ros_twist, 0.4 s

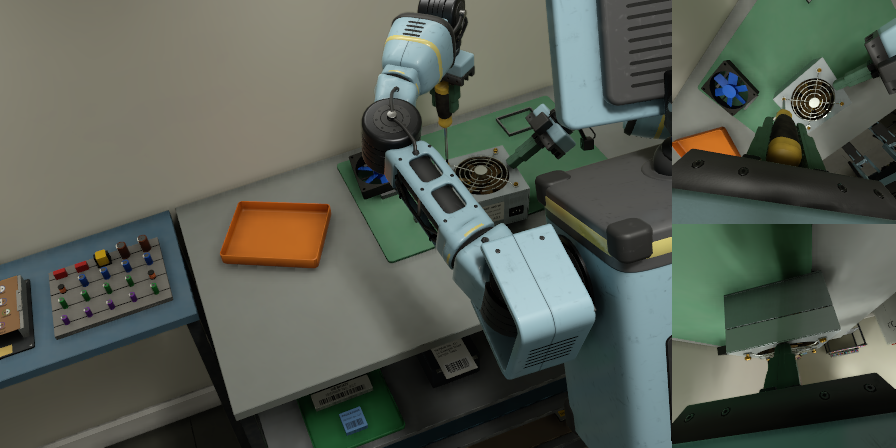R 552 21 113, 3 80 -60, -100 3 0, 0. L 614 146 265, 0 -1 -100, -82 -57 1, 31. Base. Camera -572 575 1235, 69 -10 -71, -26 -96 -13

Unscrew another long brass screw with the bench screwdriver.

right_twist: {linear: {x: 0.000, y: 0.000, z: 0.000}, angular: {x: 0.00, y: 0.00, z: 0.00}}
right_gripper: {position: 0.000}
left_twist: {linear: {x: 0.002, y: 0.010, z: 0.000}, angular: {x: -0.01, y: 0.01, z: 2.22}}
left_gripper: {position: 0.000}
cmd_vel: {linear: {x: 0.000, y: 0.000}, angular: {z: 0.000}}
